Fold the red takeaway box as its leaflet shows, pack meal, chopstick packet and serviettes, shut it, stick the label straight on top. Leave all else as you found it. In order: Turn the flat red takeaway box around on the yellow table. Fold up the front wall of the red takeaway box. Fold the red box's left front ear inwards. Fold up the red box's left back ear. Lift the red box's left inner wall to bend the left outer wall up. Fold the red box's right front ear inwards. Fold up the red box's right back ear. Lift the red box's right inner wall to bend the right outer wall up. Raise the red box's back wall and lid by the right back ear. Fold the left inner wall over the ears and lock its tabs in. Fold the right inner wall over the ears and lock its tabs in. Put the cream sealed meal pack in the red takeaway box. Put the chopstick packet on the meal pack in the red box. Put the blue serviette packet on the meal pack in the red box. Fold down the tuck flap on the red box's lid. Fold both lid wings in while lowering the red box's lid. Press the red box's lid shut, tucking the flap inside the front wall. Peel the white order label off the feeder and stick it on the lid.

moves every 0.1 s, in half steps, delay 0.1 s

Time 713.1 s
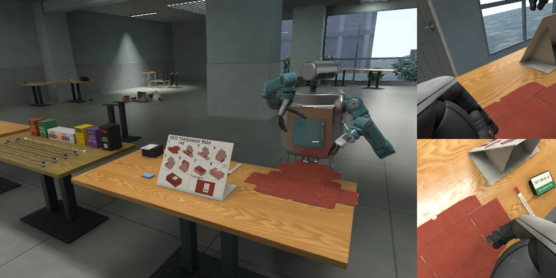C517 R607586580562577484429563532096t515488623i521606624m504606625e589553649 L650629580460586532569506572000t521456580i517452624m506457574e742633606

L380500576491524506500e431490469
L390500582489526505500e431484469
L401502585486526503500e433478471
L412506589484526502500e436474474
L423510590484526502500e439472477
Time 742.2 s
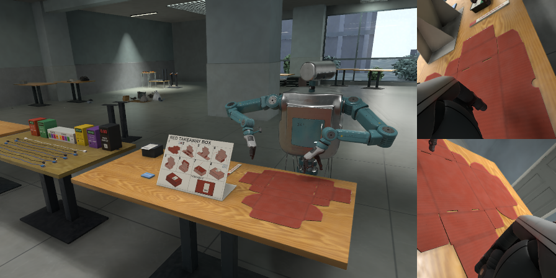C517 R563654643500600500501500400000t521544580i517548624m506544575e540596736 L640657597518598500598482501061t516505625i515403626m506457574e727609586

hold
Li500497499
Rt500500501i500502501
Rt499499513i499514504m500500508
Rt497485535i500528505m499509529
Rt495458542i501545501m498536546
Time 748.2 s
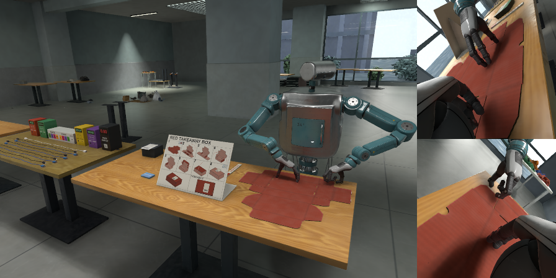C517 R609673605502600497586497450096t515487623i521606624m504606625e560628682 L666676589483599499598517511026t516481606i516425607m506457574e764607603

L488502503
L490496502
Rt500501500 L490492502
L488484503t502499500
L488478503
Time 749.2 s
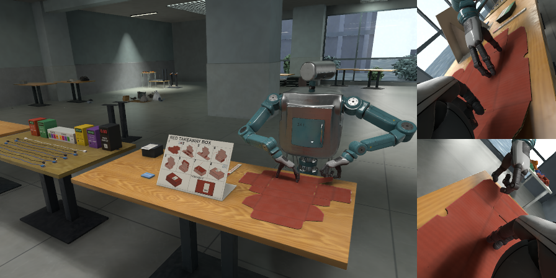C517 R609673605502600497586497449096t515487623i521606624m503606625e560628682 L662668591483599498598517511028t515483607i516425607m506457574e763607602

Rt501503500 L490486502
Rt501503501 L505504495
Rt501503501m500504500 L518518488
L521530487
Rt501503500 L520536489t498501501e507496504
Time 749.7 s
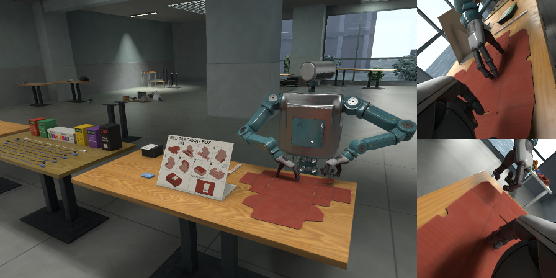C517 R608673605501600497586497449096t516490623i521606624m504606626e560628682 L663667590483599499598517511024t518479605i516425607m506457574e763606602

L517538492498496500500t498502501e505500505
R501520504 L515536492498492500500
L512526499499482502500
Rm500502501 L510514506499474504500
Rm500501501 L507504511497468507500
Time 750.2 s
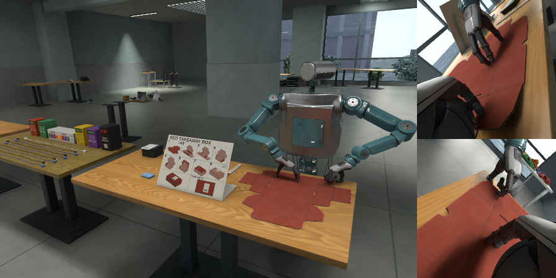C517 R608673605501600498586498449096t516491622i521606624m504608625e560627682 L667676589482598496596518520026t517481606i516425607m506457574e765607604

Rt500502501 L507502511497464507500
L504500507497470507500
L503498503499478504500
Rm501501501 L502500501499488502500
Rt500502500 L500500500
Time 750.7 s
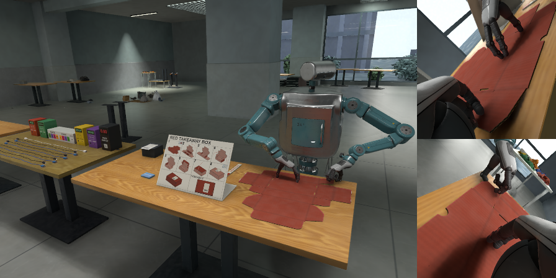C517 R608673605501600497586498449096t516491623i521606624m504607625e560627682 L668675591479597490587524543026t517481606i516425607m506457574e769614613

Rm501500501
hold
L500502498
hold
Rm500499501
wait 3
L496502501
Rt499502501m501498501 L491502504500498500500
L482502510
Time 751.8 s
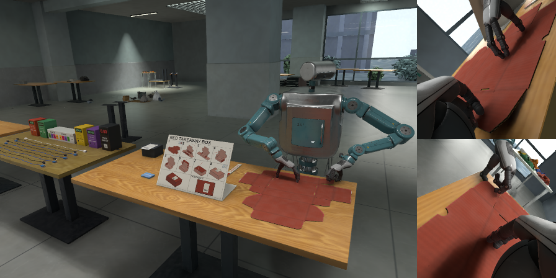C517 R608673605501600497586498449096t516490622i521606624m504607625e560627682 L668676591479597489587524543026t517481606i516425607m506457574e769615614

L475502514502498500500
L467502518502498500500
L462502521500498500500
L458502522
L456500523
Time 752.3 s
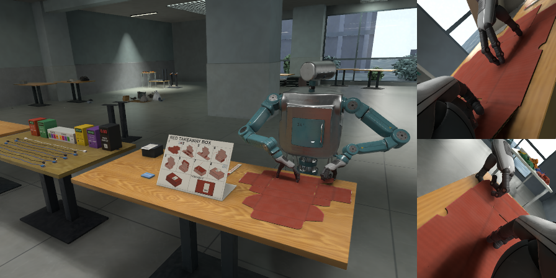C517 R609673605501600498586498449096t516490623i521606624m504607625e560627682 L661676596479597489586524545026t517481606i516425607m506457574e764623615

L461500518
L466500514
Rt499503500 L476498512
Rm501498502 L481492509
Rt499503501 L486484501
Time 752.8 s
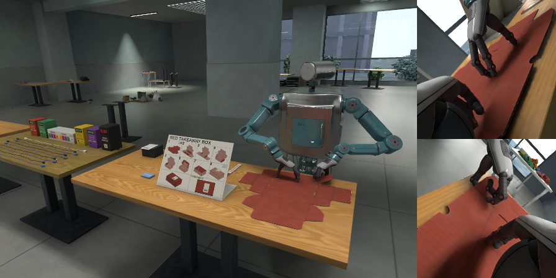C517 R609673605501600498586498449096t516490623i521606624m504607625e560628682 L652676600479597489586524545027t515482607i516425607m506457574e756631616

L488474495
Rt500503501 L489464488
L488458482t502498499
L484458477
Rt500502500 L484460475t502497498
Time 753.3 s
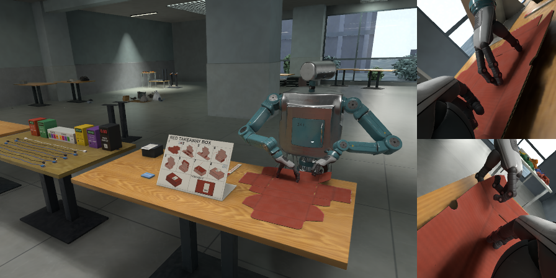C517 R609673605501600497586498449096t515491623i521606624m504606625e560627682 L650670599479597489586524545028t515483607i516425607m506457574e754630613

L488470476
L500484482t502496498
Rm500499501 L518504488501500498500
Rt501501500m500499501 L537520491503500495500t501497498
R499516506 L549532490504500493500
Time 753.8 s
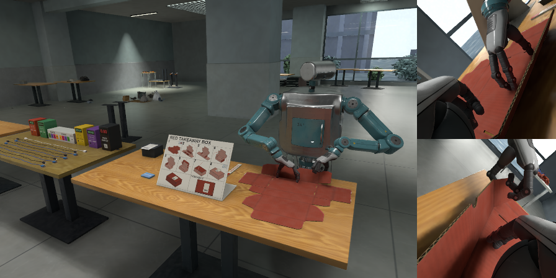C517 R608673605501600497586498449096t515491623i521606624m504606625e560627682 L650665595479597489586523545026t518481606i516425607m506457574e754627609

R499510506 L555538491504498493500
R499500502m501499501 L556538493503498493500
R495490497t500498501 L552536496503500493500t498501500e536466506
R485484479505502503500t500496500 L541528499t498502501
R472484459502504501500 L526518498503500497500
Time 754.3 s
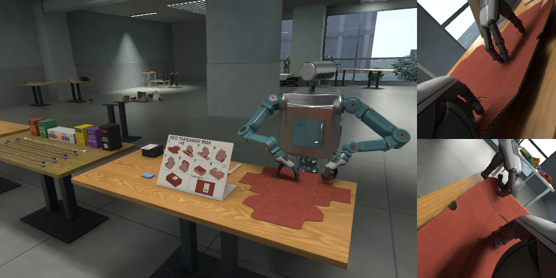C517 R608672605500600499586500449096t516491623i521606624m504606626e560627681 L664674593485599492587517546024t518479605i516425607m506457574e764620612

R457492440m500501499 L514510499501500498500
R450496428500504500500 Li500500501
R450500428500506500500
R456504436
R467510455
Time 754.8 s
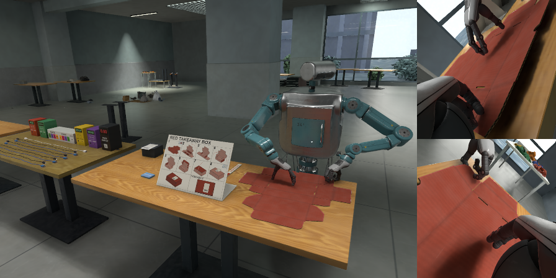C517 R597670590500600501584500446096t516488623i521606624m505607625e564622669 L667676593486599493588516546026t516481606i516425608m506457574e767617612

R481516472499502502500 Li500501500
R491520488
R497520497
R498520500m499500500
R499522502
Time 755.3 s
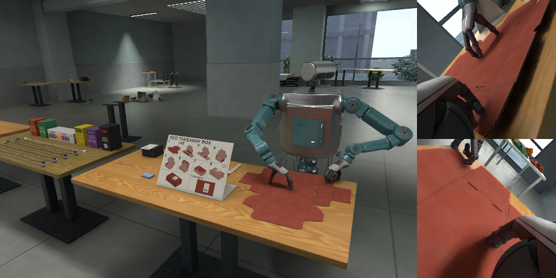C517 R593673582500600499584500445096t516488623i521606624m505606625e568619663 L667676593486599493588516546026t516481606i516425608m506457574e767617612

Rm498500501
hold
Rm497501502
Rt499500500
hold
Rm497501502
Rm496501502
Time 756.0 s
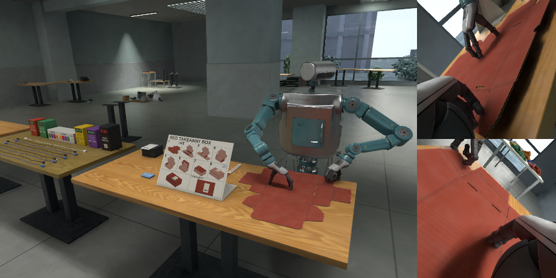C517 R593673582501600498584498445096t515488623i521606624m505606625e568620664 L667676593486599493587516546026t516481606i516425608m506457574e767617612

hold
Rm496502501
hold
Rt500500499
Rm496502500 L498502500
Rt501501499 L493502504499500502500
Rt501502501 L483500508497500507500
Rt501503501 L473500515496500509500
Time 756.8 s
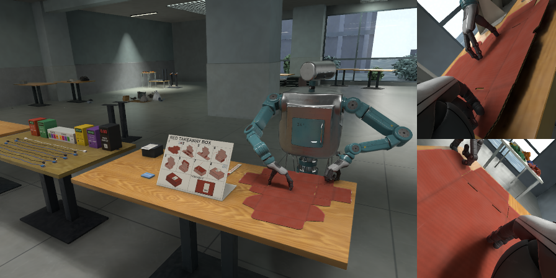C517 R593673582502600497584497446096t515488622i521606624m504607625e568620664 L666676594485599492587517546026t516481606i516425607m506457574e766618613

Rt501504502 L460498522494500510500
Rt501505501 L453500526496500507500
L449500527
Rm498499501 L448502525
Rt501502501 L450500522i500499500
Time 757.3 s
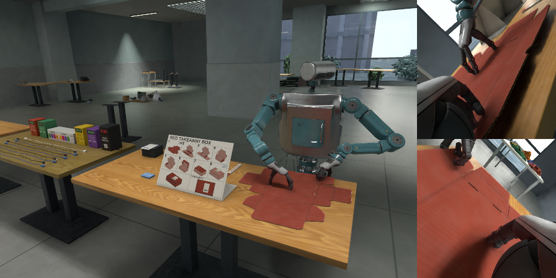C517 R593673582501600498584498446096t515492623i521606624m503609625e568620664 L655676600479597489586524545025t516481606i516425608m506457574e760628616

Rm499497502 L453498519500496500500
L457496518500490500500
Rt501502500m499497502 L461494516502478500500
Rt501501500m499497502 L462490511501468498500
Rm499496502 L461482509503464495500e423548529
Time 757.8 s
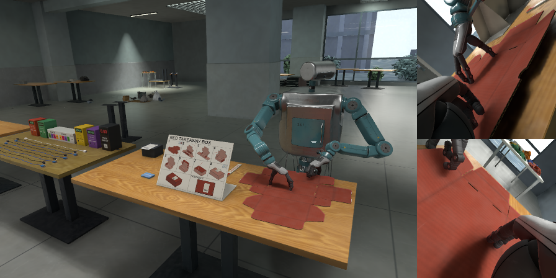C517 R593673582501600498584498445096t516491623i521606624m503608625e568620664 L644675605481597487580523555026t516481606i516425608m506457574e747640620

Rt501501500 L460478505505464495500
L462470495506468492500
Rm499495501 L465464482508476492500
Rm500495501 L468462469510486491500
L472466459512494489500t501500500
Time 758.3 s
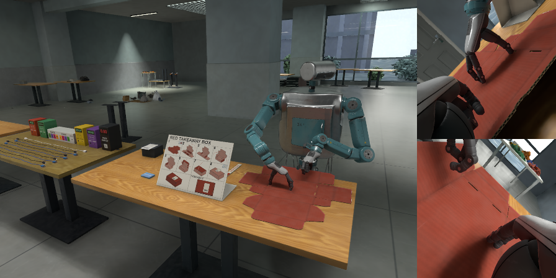C517 R593673582501600497584498445096t516491623i521606624m503608625e568620664 L634667604490599489564515576027t516482606i516425608m506457574e726649625

L472472451510498489500t501499500
Rm501494502 L471480447510500491500
L473488449511500493500t500498500
L477496454509500494500t500498499
L478504458507502494500t500497499
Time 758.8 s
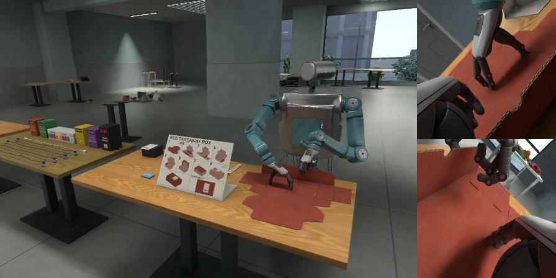C517 R593673582501600497583498445096t516491623i521606624m503608625e568620664 L628662593498600499563502578028t517483607i516425608m506457574e712645617

Rm502493502 L480510460507502494500
L481514461507500494500
Rt500502500 L481518463507500494500t499496498e483484479
Rm503492502 L484524469505500497500e492482475
L490528474503500497500e500482473
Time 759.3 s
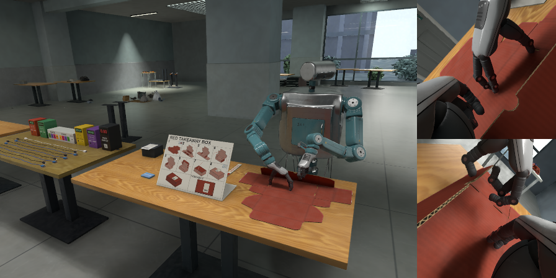C517 R593673582501600497583498445096t516491623i521606624m503608625e568620664 L624665585504600505563494577027t516482607i516425608m506457574e705642613

Rm503492502 L493528479503500497500e502488483
L496528484503500497500t500498499
L497528488
Rm504491502 L497530488501500498500
L500526492t500499500
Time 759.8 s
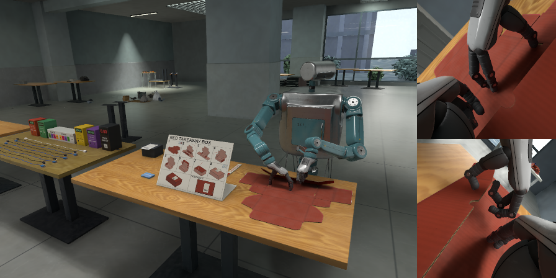C517 R593673582501600497583498444096t516491622i521606624m503608625e568620664 L622670582506600508563490577024t516480605i516425608m506457574e704639609

Rt500502501m504491502 Lt500500501
Rm503491502 L503520493
L503512495
L506500499499500502500t501500501
L510486506495502505500t501501501
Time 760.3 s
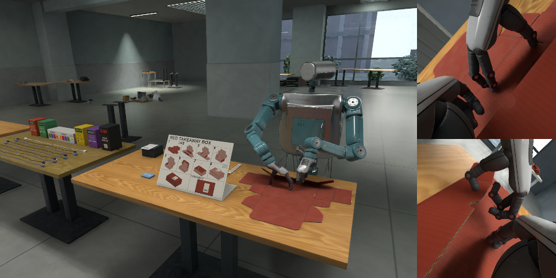C517 R593673582501600497583498445096t515491623i521606624m506605625e568620664 L622669582507599508563489577025t516480606i516425608m506457574e703639609

Rm501494502 L520474516492502508500e527514510
R499520506m500494502 L533472525490504509500e541518517
L552478529488506511500t499500500e566518517
Rm500495502 L566484527486510511500
R499520506507500504500 L573492520488514511500
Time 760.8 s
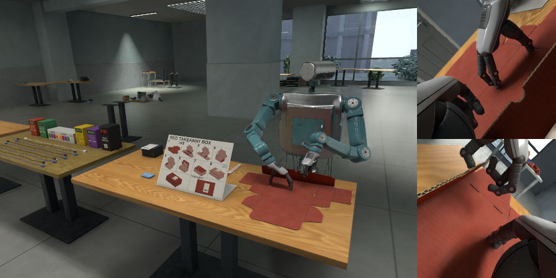C517 R593673582501600497583497445096t516491623i521606624m506605625e568620664 L630663588499600499565501576026t517481607i516425608m506457574e712642612

Rm499495502 L573498505492520508500t499500500
Rm499496502 L569504490497524503500
L566508476498526500500
L563510471500526500500
Rm499497502 L561510471502526500500
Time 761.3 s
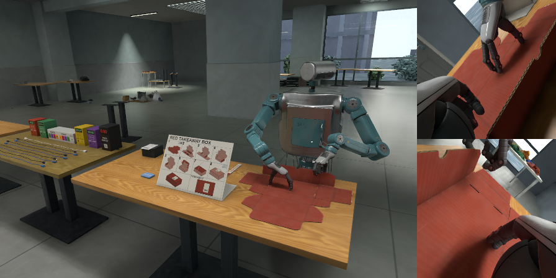C517 R593673582502600497583497445096t515491623i521606624m505605626e568620664 L648663587493600494579509561026t516481607i516425608m506457574e738639613

L547506474502520500500
L535506481500514500500
Rt501501500m499498501 L516504490
L505502495
Rm498498501
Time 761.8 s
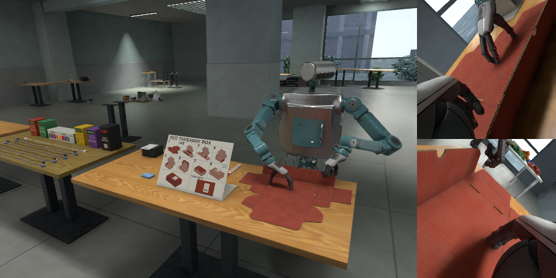C517 R593673582502600497583497445096t515491623i521606624m505605626e568620664 L658664582493600495586509550026t516481607i516425608m506457574e752630611

hold
Rm498499501
hold
hold
L498504500
Rm499500501
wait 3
Rm498501501
Rt501501500
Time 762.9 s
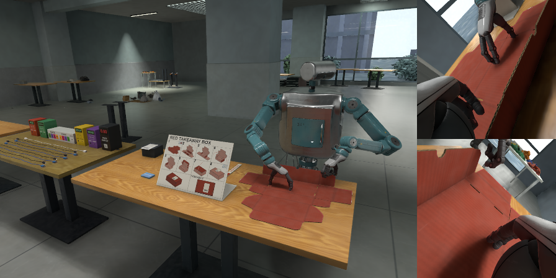C517 R593673582501600498584498445096t515492623i521606624m504606625e568620664 L658664583493600495586509550026t516481607i516425608m506457574e752630611

hold
Rt502501500
Rm498501501
hold
L494502499502498500500
Rm498502501 L485500506502494500500
L469500516500486500500
L451498528500478500500
L438498533500474500500
